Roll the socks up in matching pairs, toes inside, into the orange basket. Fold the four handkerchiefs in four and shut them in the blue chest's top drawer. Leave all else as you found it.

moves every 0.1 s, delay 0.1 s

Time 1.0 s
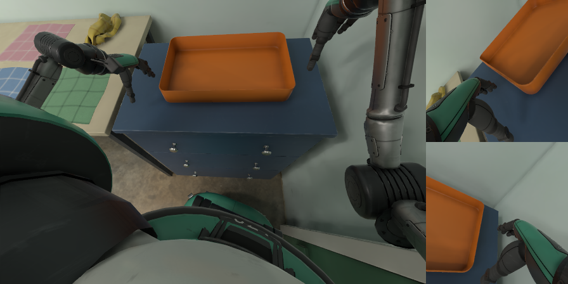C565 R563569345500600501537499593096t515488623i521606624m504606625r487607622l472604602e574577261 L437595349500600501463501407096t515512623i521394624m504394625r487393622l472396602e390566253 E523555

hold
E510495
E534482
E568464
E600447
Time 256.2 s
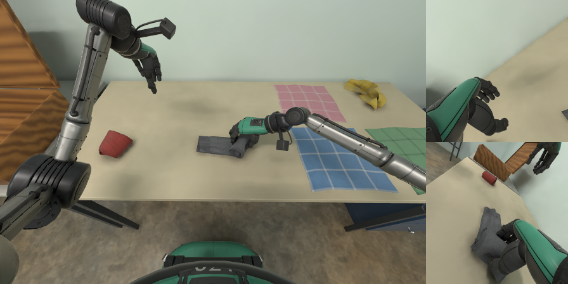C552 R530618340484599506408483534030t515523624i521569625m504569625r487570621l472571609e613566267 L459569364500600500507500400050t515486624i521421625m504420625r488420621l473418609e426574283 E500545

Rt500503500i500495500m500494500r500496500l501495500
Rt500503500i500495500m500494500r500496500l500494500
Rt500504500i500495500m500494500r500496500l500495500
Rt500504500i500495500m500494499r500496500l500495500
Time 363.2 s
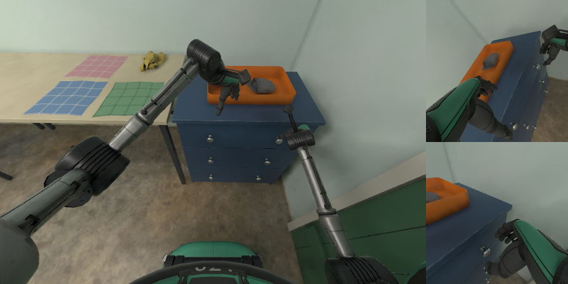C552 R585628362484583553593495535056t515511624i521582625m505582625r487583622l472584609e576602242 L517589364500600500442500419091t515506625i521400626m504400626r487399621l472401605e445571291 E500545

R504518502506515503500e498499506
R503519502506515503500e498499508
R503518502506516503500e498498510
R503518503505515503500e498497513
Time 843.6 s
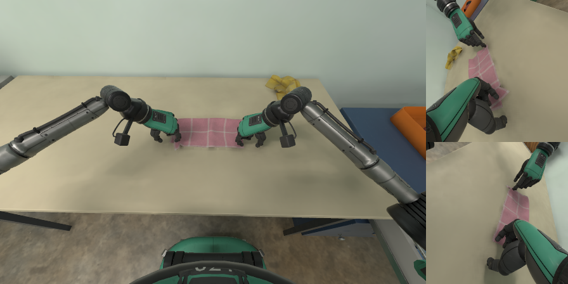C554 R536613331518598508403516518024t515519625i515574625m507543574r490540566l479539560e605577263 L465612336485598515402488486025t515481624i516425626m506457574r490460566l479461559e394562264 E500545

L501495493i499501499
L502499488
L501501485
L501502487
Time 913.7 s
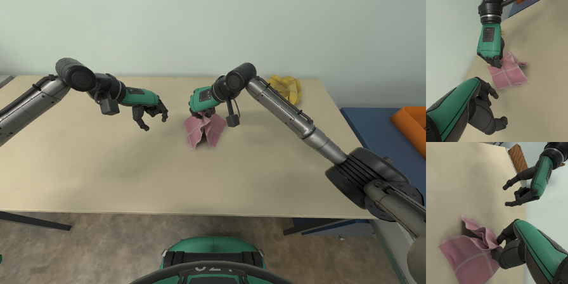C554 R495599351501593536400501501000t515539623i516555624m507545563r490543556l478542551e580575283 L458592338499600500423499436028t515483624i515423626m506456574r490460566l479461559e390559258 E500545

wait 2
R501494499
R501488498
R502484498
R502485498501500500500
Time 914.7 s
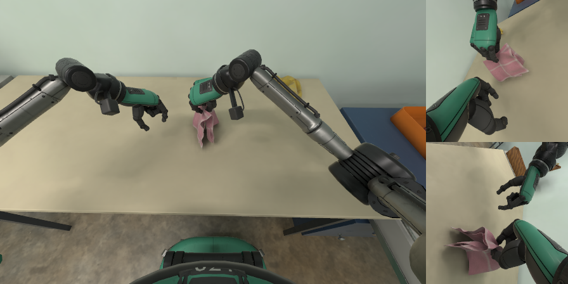C554 R497590349501593537400501501000t515539623i516555624m507545563r490543556l478542551e582572285 L458592338499600500423499436028t515483624i515423626m506456574r490460566l479461559e390559258 E500545

R505488494
R509492492
R512494491
R512494490
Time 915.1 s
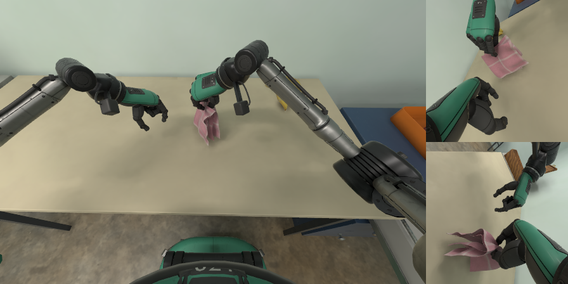C554 R498585348500593538400500501000t515539623i516555624m507545563r490543556l478542551e584571285 L458592338499600500423499436028t515483624i515423626m506456574r490460566l479461559e390559258 E500545

R511494490
R511494490
R512494490
R511495491
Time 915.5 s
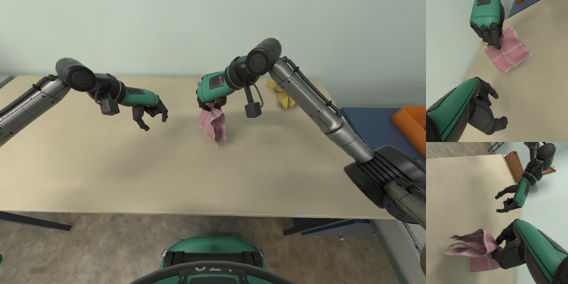C554 R504583343500593538400500501000t515539623i516555624m507545563r490543556l478542551e589571282 L458592338499600500423499436028t515483624i515423626m506456574r490460566l479461559e390559258 E500545

R507496495
R502498498
hold
hold
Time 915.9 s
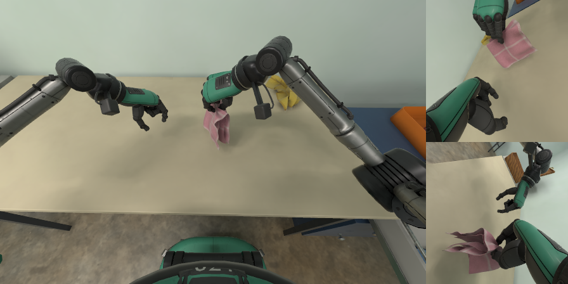C554 R507581341500593538400500501000t515539623i516555624m507545563r490543556l478542551e592571281 L458592338499600500423499436028t515483624i515423626m506456574r490460566l479461559e390559258 E500545

hold
hold
hold
hold
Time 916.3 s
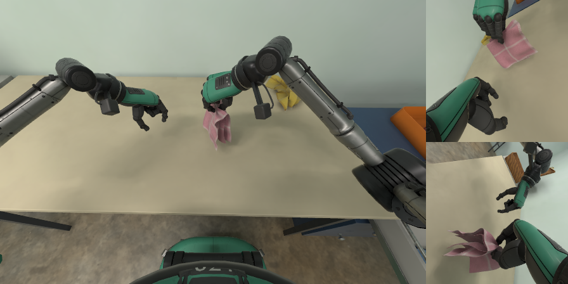C554 R507581341500593537400500501000t515539623i516555624m507545563r490543556l478542551e592571281 L458592338499600500423499436028t515483624i515423626m506456574r490460566l479461559e390559258 E500545

hold
hold
hold
hold
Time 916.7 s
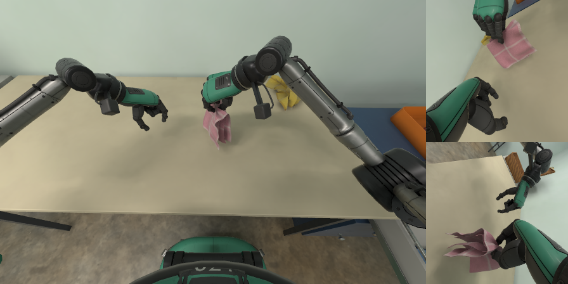C554 R507581341500593537400500501000t515539623i516555624m507545563r490543556l478542551e592571281 L458592338499600500423499436028t515483624i515423626m506456574r490460566l479461559e390559258 E500545

hold
hold
hold
hold
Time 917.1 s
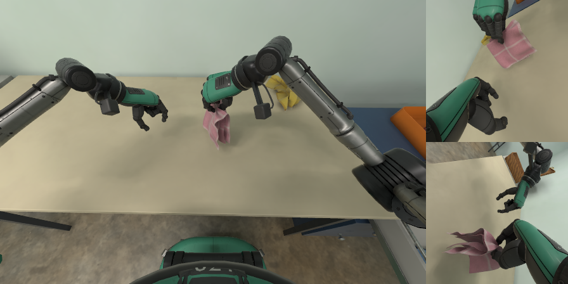C554 R507581341500593537400500501000t515539623i516555624m507545563r490543556l478542551e592571281 L458592338499600500423499436028t515483624i515423626m506456574r490460566l479461559e390559258 E500545

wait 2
B499499500
B495496500
B489491500
B484486499
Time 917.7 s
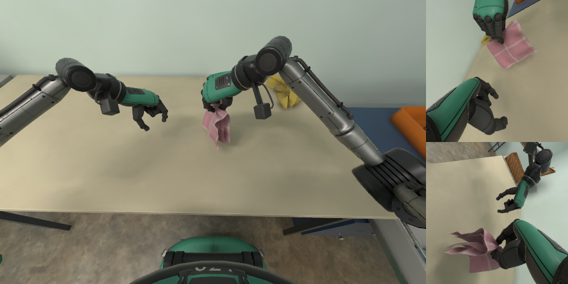C554 R507582341501593537400500501000t515539623i516555624m507545563r490543556l478542551e592571280 L458592337499600499423499436028t515483624i515423626m506456574r490460566l479461559e390559258 E500545

B479481499
B474477499
B470474499
B466471499
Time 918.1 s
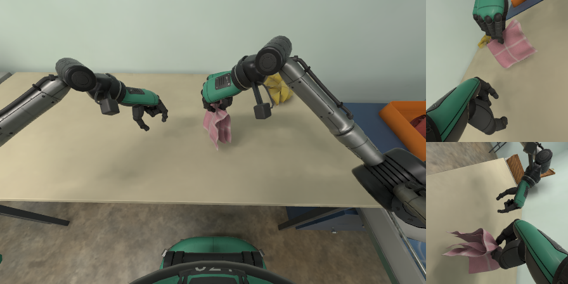C554 R507581341501593537400500501000t515539623i516555624m507545563r490543556l478542551e592571281 L458592338499600500423499436028t515483624i515423626m506456574r490460566l479461559e390559258 E500545

B462467499
B459464498
B456462498
B454461498
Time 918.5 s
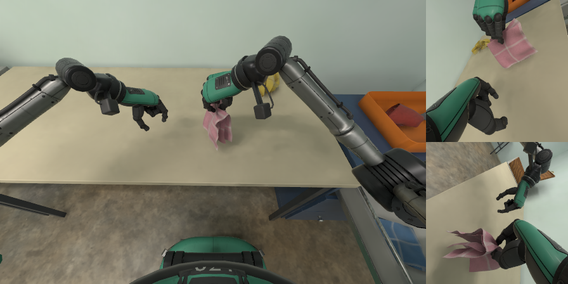C554 R507581341501593537400500501000t515539623i516555624m507545563r490543556l478542551e592571281 L458592338499600500423499436028t515483624i515423626m506456574r490460566l479461559e390559258 E500545

B453459499
B453459499
B452459498
B453459498
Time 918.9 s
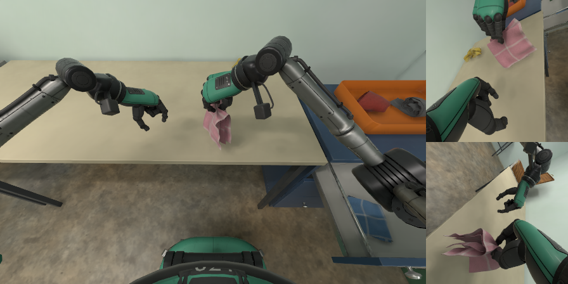C554 R507581341500593537400500501000t515539623i516555624m507545563r490543556l478542551e592571281 L458592338499600500423499436028t515483624i515423626m506456574r490460566l479461559e390560258 E500545

B454459498
B456462498
B458464498
B462466499
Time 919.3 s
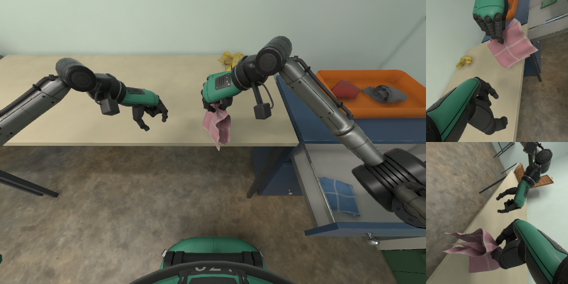C554 R507581341500593537400500501000t515539623i516555624m507545563r490543556l478542551e591571281 L458592338498600500423499436028t515483624i515423626m506456574r490460566l479461559e389560259 E500545

B465469499
B469473499
B473477499
B478481499
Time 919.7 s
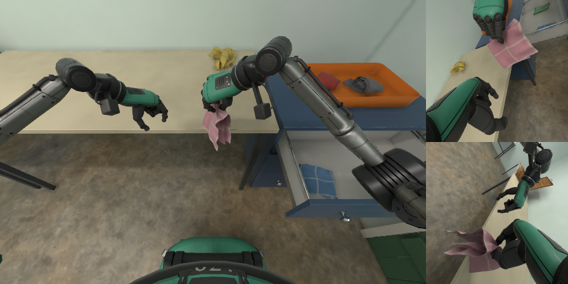C554 R507581341500593538400500501000t515539623i516555624m507545563r490543556l478542551e593571279 L458592338498600500423499436028t515483624i515423626m506456574r490460566l479461559e391560257 E500545

B483485499
B488490500
B493495500
B498496499
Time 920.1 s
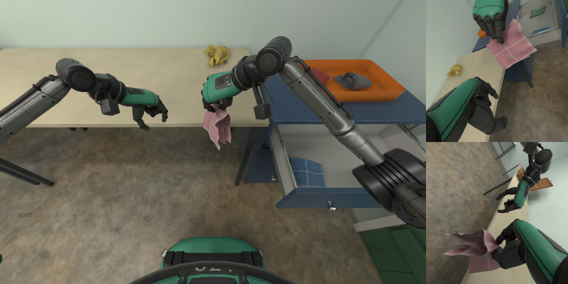C554 R507581341500593538400500501000t515539623i516555624m507545563r490543556l478542551e591571281 L458592338498600500423499436028t515483624i515423626m506456574r490460566l479461559e389560259 E500545

B501492498
B502483497
B503474494
B505465492
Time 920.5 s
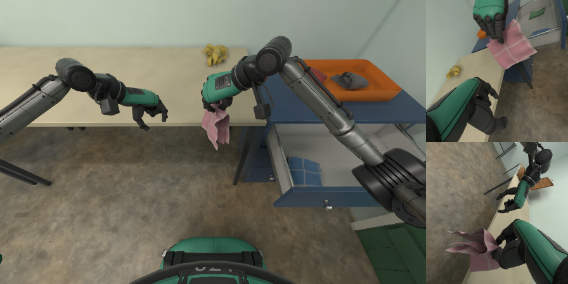C554 R507581341501593537400501501000t515539623i516555624m507545563r490543556l478542551e593571281 L459592338499600500423499436028t515483624i515423626m506456574r490460566l479461559e391559258 E500545

B505458490
B506450488
B506444487
B507439486
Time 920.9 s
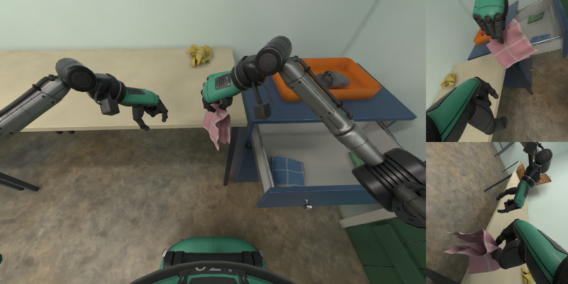C554 R507581341501593537400500501000t515539623i516555624m507545563r490543556l478542551e595571281 L458592338499600500423499436028t515483624i515423626m506456574r490460566l479461559e393559259 E500545

B507434484
B508431483
B508429484
B508428484
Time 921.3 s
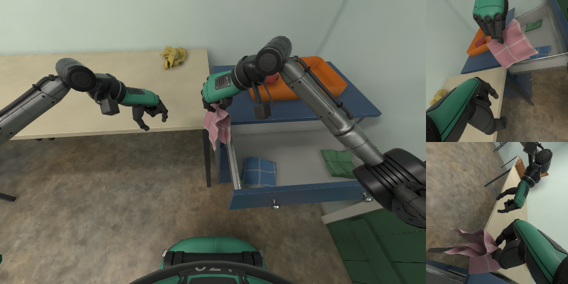C554 R507581341501593537400500501000t515539623i516555624m507545563r490543556l478542551e592571281 L458592338499600500423499436028t515483624i515423626m506456574r490460566l479461559e390559258 E500545

B507428483
B507431483
B507434484
B507438486
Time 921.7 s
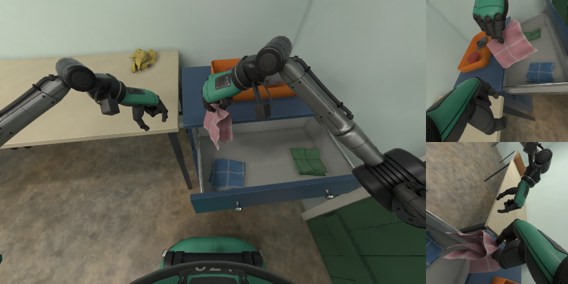C554 R507581341500593537400500501000t515539623i516555624m507545563r490543556l478542551e591571281 L458592338498600500423498436028t515483624i515423626m506456574r490460566l479461559e389559258 E500545

B506443487
B506449488
R499499499 B505456489
B504464492
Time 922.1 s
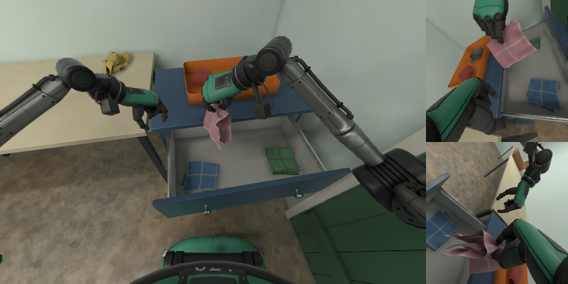C554 R507581341500593537400500501000t515539623i516555624m507545563r490543556l478542551e591571281 L458592338498600500423498436028t515483624i515423626m506456574r490460566l479461559e389559258 E500545

B503473494
B502482496
B501491497
hold
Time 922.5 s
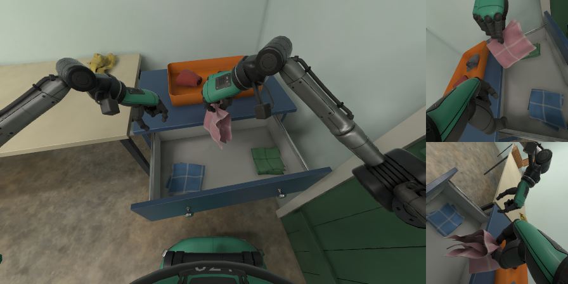C554 R507581341500593537400500501000t515539623i516555624m507545563r490543556l478542551e591571281 L458592338498600500423498436028t515483624i515423626m506456574r490460566l479461559e389560258 E500545

hold
hold
hold
hold
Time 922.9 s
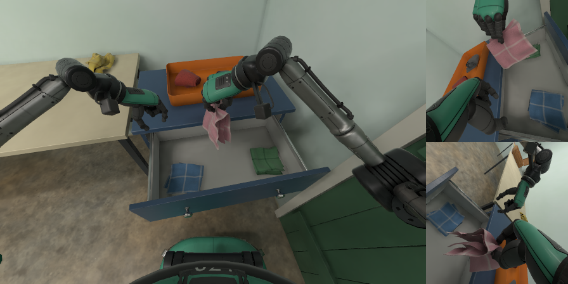C554 R507581341500593537400500501000t515539623i516555624m507545563r490543556l478542551e592571281 L458592338499600500423499436028t515483624i515423626m506456574r490460566l479461559e390559258 E500545

hold
hold
hold
hold
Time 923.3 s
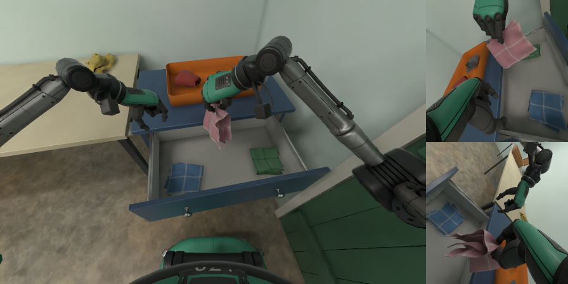C554 R507581341500593537400500501000t515539623i516555624m507545563r490543556l478542551e592571281 L458592338499600500423499436028t515483624i515423626m506456574r490460566l479461559e390559258 E500545

hold
hold
hold
hold
